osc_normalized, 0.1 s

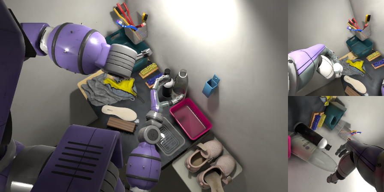R 466 -333 202, 70 -71 0, 71 70 0, 76, tips 15 2 125, 21 92 125, 4 92 125, -12 93 122. L 420 -129 345, 0 0 -100, -68 -73 0, 23, tips 16 -28 124, 25 -65 125, 7 -66 125, -10 -43 56. Camera 58 -325 957, 42 12 -90, 17 -98 -5

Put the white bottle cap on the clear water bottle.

[0.054, -0.027, -0.021, 0.000, 0.000, 0.000, -0.58, 0.000, 0.000, 0.000, 0.000, 0.000, 0.000, 0.000, 0.000, 0.000, 0.000, 0.000, 0.000, 0.000, 0.000, 0.000, 0.000, 0.000, 0.000, 0.84, 0.000, 0.000, 0.000, 0.000, 0.000, 0.000, 0.000, 0.000, 0.000, 0.000, 0.000, 0.000]
